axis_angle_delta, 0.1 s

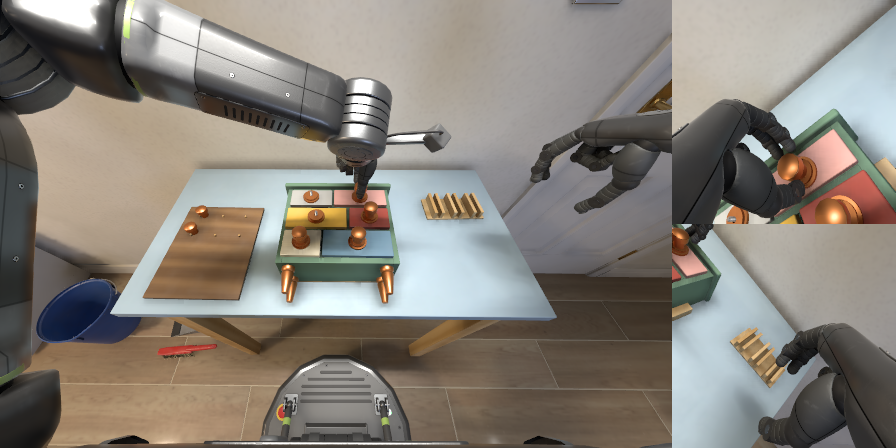R 381 -344 230, 0 0 -100, 94 33 0, 55, tips 15 12 125, 24 81 125, 6 82 125, -10 40 66, -22 39 59. L 488 -53 135, 0 -1 -100, -100 9 0, 30, tips 15 -24 125, 24 -69 125, 6 -69 125, -10 -41 66, -21 -39 60. Base. Head 0 46. Camera 133 -1 468, 60 0 -80, 0 -100 0

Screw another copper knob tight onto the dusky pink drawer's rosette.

right position: 0.0 -0.1 0.0; rotation: 0.96 -0.19 -0.20 0.1; gripper: 5.5; thumb: 0.0 -0.1 0.0; index: 0.0 0.0 0.0; middle: 0.0 0.0 0.0; ring: 0.0 0.0 0.0; little: 0.0 0.1 0.0
left position: 0.0 -0.1 0.0; rotation: 0.00 0.00 1.00 29.2; gripper: 3.0; thumb: 0.1 0.0 0.0; index: 0.0 0.0 0.0; middle: 0.0 0.0 0.0; ring: 0.0 0.0 0.0; little: 0.0 0.0 0.0
base: 0.0 0.0 0.0
